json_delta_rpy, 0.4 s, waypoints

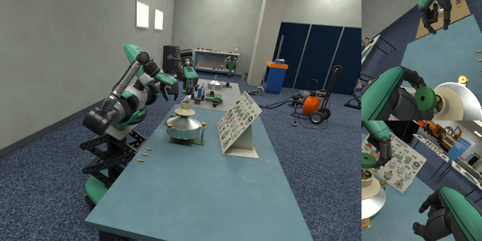R 420 -304 317, 13 12 -98, 97 19 16, 11, tips 15 28 124, 15 66 125, 6 43 74, -10 40 66, -21 39 60. L 458 -94 307, 0 0 -100, -51 86 0, 44, tips 15 -13 124, 23 -72 125, 6 -73 125, -10 -43 56, -22 -42 51. Base. Camera 651 -1261 598, -17 91 -37, 97 21 8

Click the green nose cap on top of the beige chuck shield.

{"right": {"position": {"x": 0.0, "y": 0.9, "z": 0.1}, "thumb": {"thumb_x": -0.2, "thumb_y": -0.6, "thumb_z": 1.0}, "index": {"index_x": 0.3, "index_y": -0.6, "index_z": 0.3}, "middle": {"middle_x": -0.3, "middle_y": 0.4, "middle_z": -0.3}, "ring": {"ring_x": -0.1, "ring_y": 0.2, "ring_z": -0.8}, "little": {"little_x": 0.3, "little_y": -0.1, "little_z": 0.0}}, "left": {"position": {"x": -0.2, "y": 0.2, "z": -24.3}, "rotation": {"roll": 0.0, "pitch": 0.1, "yaw": 0.5}, "grip": 0.32, "thumb": {"thumb_x": 1.8, "thumb_y": -30.5, "thumb_z": -7.0}, "index": {"index_x": -1.7, "index_y": 12.1, "index_z": -3.0}, "middle": {"middle_x": -0.1, "middle_y": 17.1, "middle_z": -6.1}, "ring": {"ring_x": -0.3, "ring_y": 0.5, "ring_z": 0.2}, "little": {"little_x": 0.7, "little_y": 0.9, "little_z": 0.9}}, "base": {"forward": 0.2, "left": -0.3, "turn_left": 0.0}}
